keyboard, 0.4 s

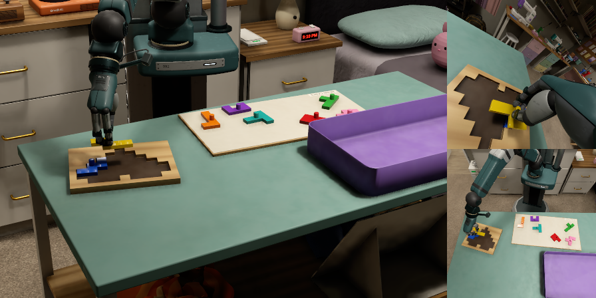R -242 637 1304, 0 100 1, -14 1 -99, 4, tips 15 36 124, 24 55 125, 7 56 125. Camera 712, 1 45 89, 100 -1 0

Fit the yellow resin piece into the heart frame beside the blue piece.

> a17 f20 s66 e1 x4 thumb 0 1 0
